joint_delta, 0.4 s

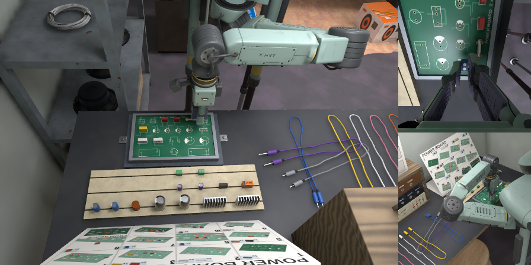R joints -65 106 69 134 64 93 3, 540 -38 70, 1 -1 -100, -97 -25 -1, 11. Torso joints 567. Base. Camera 1051 11 694, -59 -5 -81, -18 98 6

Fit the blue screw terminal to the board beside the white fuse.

R458479487557496504488489 B500500500
